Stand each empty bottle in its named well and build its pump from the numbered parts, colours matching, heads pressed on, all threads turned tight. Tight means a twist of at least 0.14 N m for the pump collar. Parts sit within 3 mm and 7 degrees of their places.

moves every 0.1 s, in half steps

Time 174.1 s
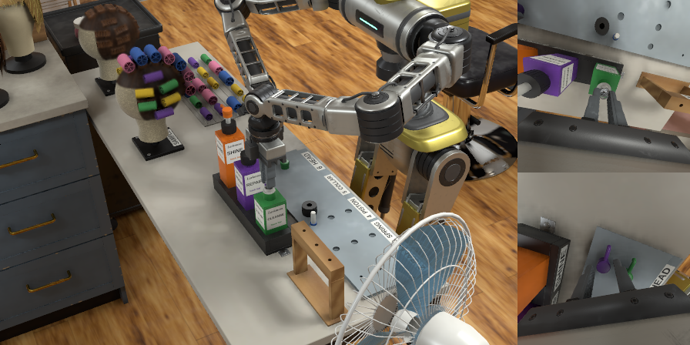C534 R486792684500600500551500586035e468699742 L488757615500600500544500410015e545691572

R500518500
R502510500500500500465
R500504500 L500496500
L500494500
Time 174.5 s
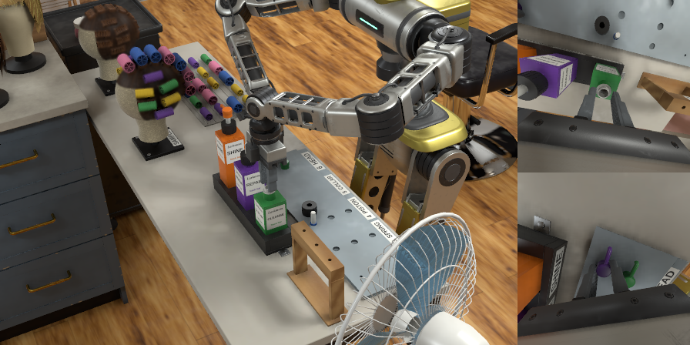C534 R486794683500600500551499586023e469700741 L488758615499600500544500410028e545691572

L502486500500494500500
R500498500 L506482502500486498500
R500482500 L520490507500464498500
R500458500 L536506513500438500497
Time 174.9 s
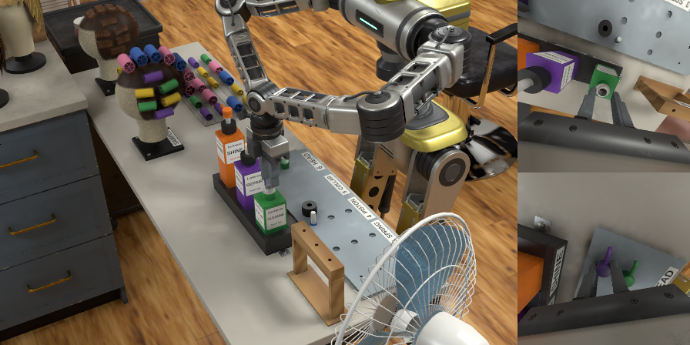C534 R486793684500600500551499586023e468699742 L490756616500600500555500417028e546690571

R500422498 L548522517500418502500
R498390492e497434520 L553530521500406500500
R496374482500500500500e496428510 L555534521500400500500
R493372468e500430492 L557538521500400500500
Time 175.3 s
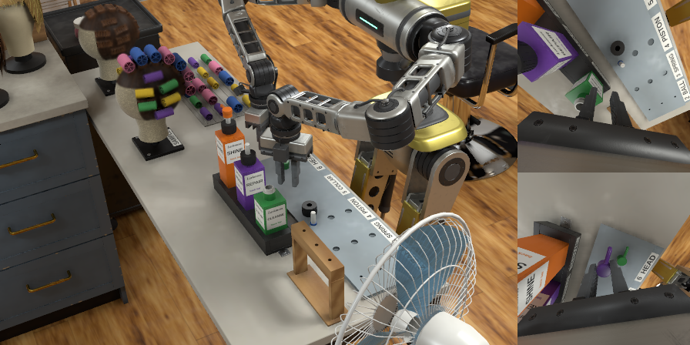C534 R486771682500600500551500586023e468687745 L501761620499600499595500469025e550693569

R489380448500502500500 L557544521502402500500
R484388428500504500500 L553552519502406500500
R480402411502504500500 L538566513500428500500
R477416399502504500500 L524576509500454500500
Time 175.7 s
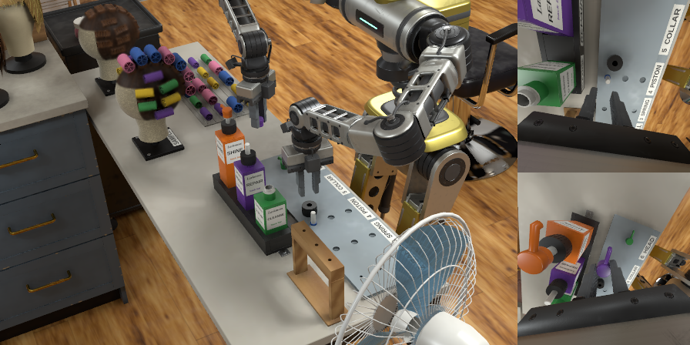C534 R482747667500600500553500585023e468675736 L512773624500600500594500534025e554702568

R475430391500504500500 L512562506500476500500
R475440391498504500500 L504540502
R480456411 L500522500
R484474434498502500500 L500510500
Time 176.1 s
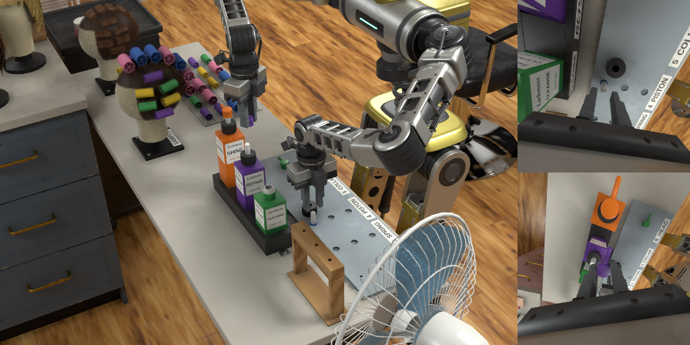C534 R477733645500600501555499583023e470671716 L514783624500600500590500544025e555707569

R491494462
R496508484
R498512494
R498508498
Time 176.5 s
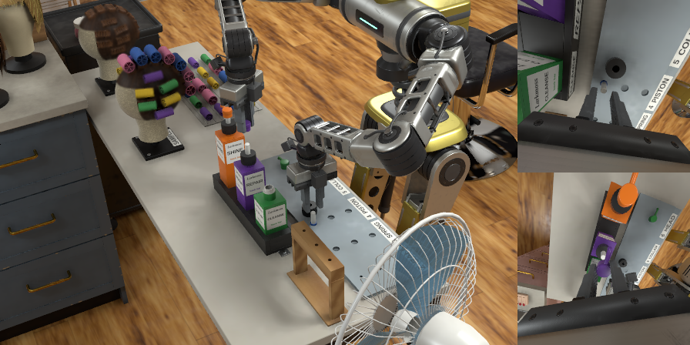C534 R476734639500600500556500583023e471672711 L514783624500600500590500544025e555708569

R500504500
hold
hold
hold
R500516500500504500500
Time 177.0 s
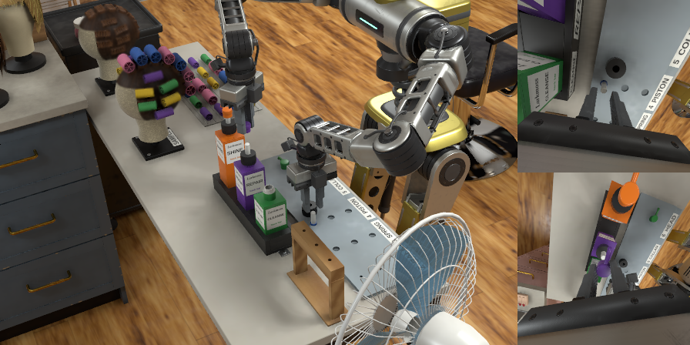C534 R476734639500600500556500583023e471672711 L514783624500600500590500544025e555708569

R500532500
R500540500500504500500
R500540500500506502500
R502532498
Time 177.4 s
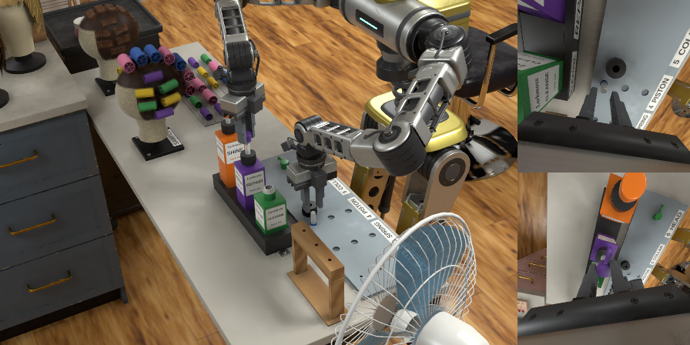C534 R476742639500600500559500581023e471676710 L513783624500600500590500544025e555708569

R500522500
R500520500
R502526502
R502530502
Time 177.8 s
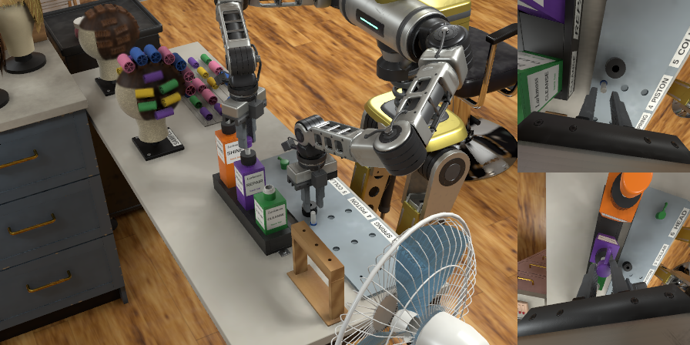C534 R476744639499600499559501581023e471677710 L514783624500600499590501544025e555707569

R502532504
hold
hold
R500516502
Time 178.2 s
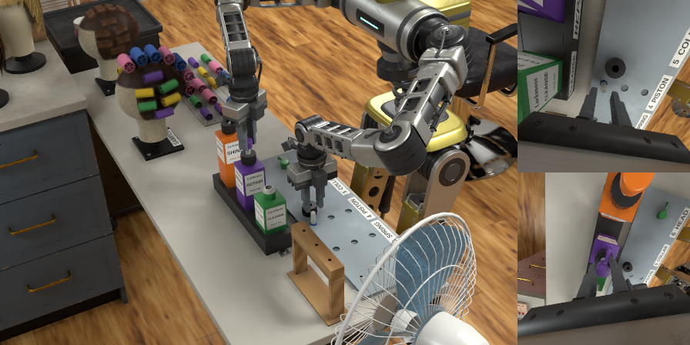C534 R476745639499600499559501581023e470677710 L514783624500600499590501544025e555708569

R500510502502500498508
R500506502
R500502500502500498511
R500500500
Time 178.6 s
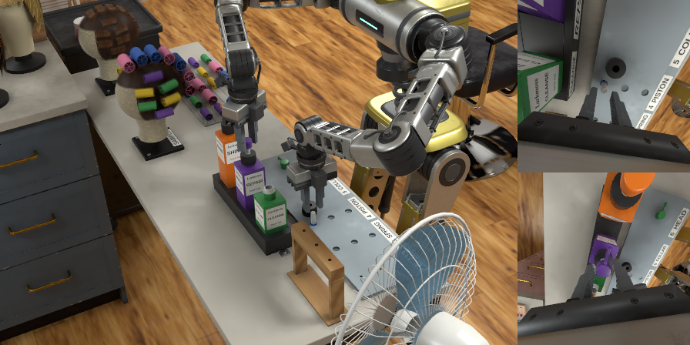C534 R476746639500600500559500580035e471678710 L513783624500600500590500544025e555708569

hold
R500494500
R500492500
R500478500
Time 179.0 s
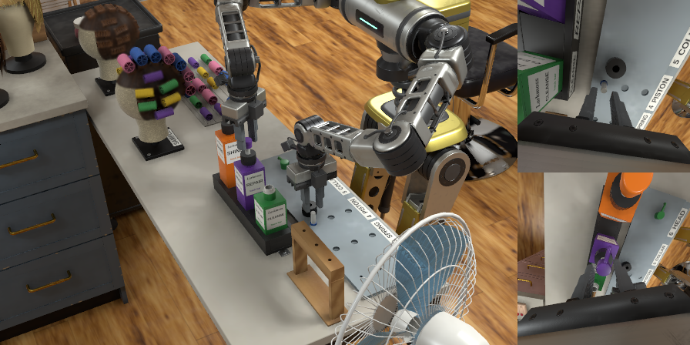C534 R476744639500600500559500581035e471677710 L513783624500600500590500544025e555707569

R502462502500496500500 L500504500
R508460508500482500500e502472510 L500514500
R516468518500464500515 L498524500
R531490529500438500500 L498528500
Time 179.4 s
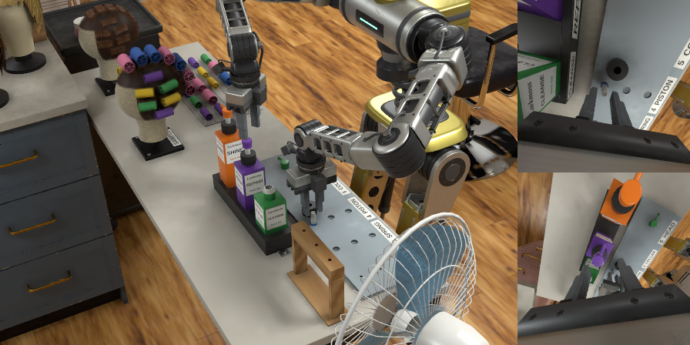C534 R479736642500600500542500591050e471672712 L513787624500600500590500544025e555709570

R543512539500416500500 L500524500
R547528545500406500500 L502516500
R549536545500402500500 L500508500502500500484
R549540547502402500500
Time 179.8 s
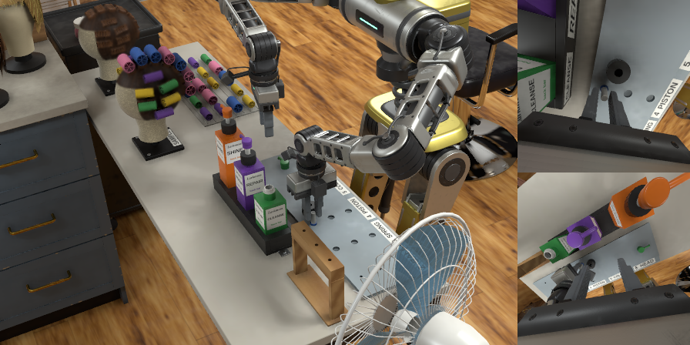C534 R488742650499600499481500598050e469675719 L513790624500600500590500543019e555711570

R549540547502402498500
R547538545500402498500
R547540545500402500500e496514516 L500498500
R549540545500402500500 L500480500
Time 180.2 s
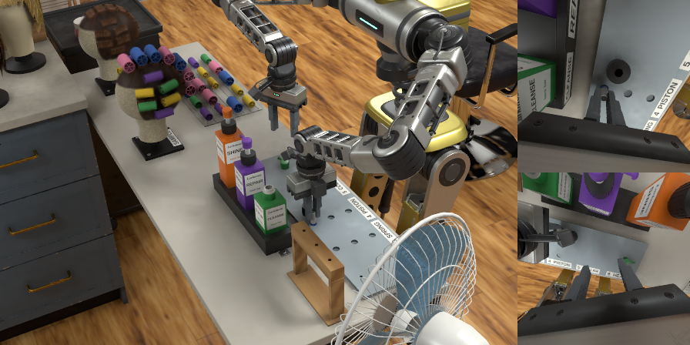C534 R500751661499600500415500552050e468679723 L513789624500600500590500544011e555711570

R549540545502402500500 L498454500
R549544547502402500500 L492418496500508500500e494454490
R547552545500404498500 L480388493500518498500e490434488
R541570539500414498500 L456380483500538500500
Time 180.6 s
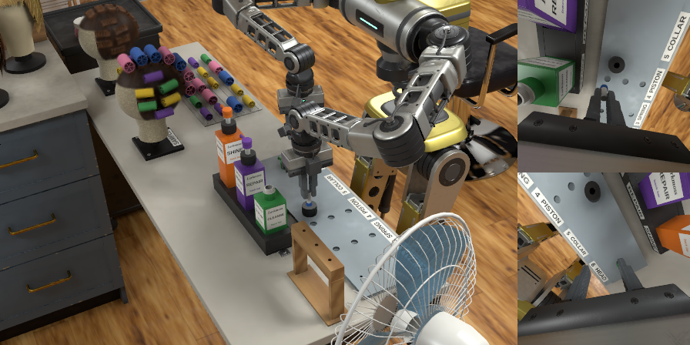C534 R511762671500600500402500482050e467684724 L510769623500600500594500534011e554701568

R533582531500432500500 L435388476500558500500
R521572519500458500500 L419404470500570498500
R508552508500482500500e502526490 L415422470500574500500
R502528502 L431448476500562500500
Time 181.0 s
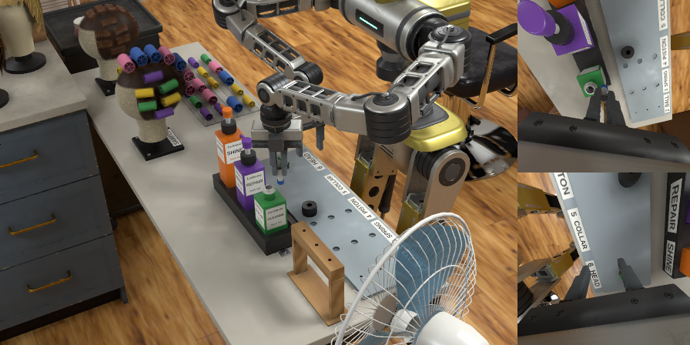C534 R514776675500600500410500456050e467692722 L493750617500600500599500484011e549690570

L451474481498546500500
R500500500 L472496489500526500500
L488510494500512500500
L498512498
